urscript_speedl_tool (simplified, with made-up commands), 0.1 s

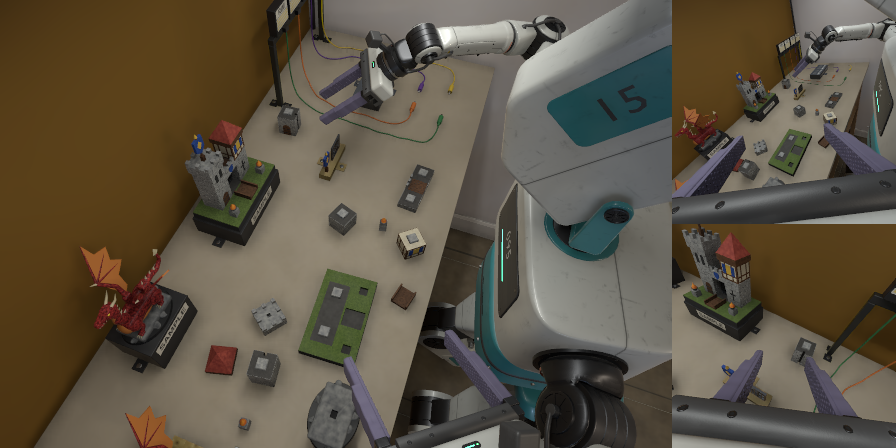R -23 742 797, -77 64 1, -2 -4 100, 68. L 84 576 170, -30 47 83, 95 11 29, 128. Base. Camera 1715, 0 84 54, 100 0 0

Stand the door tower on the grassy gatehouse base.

right: speedl(in_tool([0.049, 0.102, 0.207, -0.43, -0.31, 0.44]), a=5)
right: rq_move(119)
left: speedl(in_tool([0.000, 0.000, 0.000, 0.00, 0.00, 0.00]), a=5)
left: rq_move(0)
set_base([0.000, 0.000, 0.00])
